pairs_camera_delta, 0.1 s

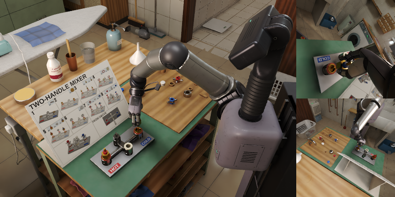R -45 96 1214, 0 74 67, -20 66 -73, 23, tips 12 22 104, 19 57 105, 5 57 105, -9 37 47. Base. Camera 1000, -1 -74 -67

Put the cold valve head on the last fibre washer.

position x=+1 y=+1 z=+0 grip=-15 thumb thumb_x=+1 thumb_y=+15 thumb_z=-4 index index_x=-1 index_y=-7 index_z=-2 middle middle_x=+0 middle_y=-8 middle_z=-3 ring ring_x=+0 ring_y=+0 ring_z=+0 | base forward=+0 left=+0 turn_left=+0.0
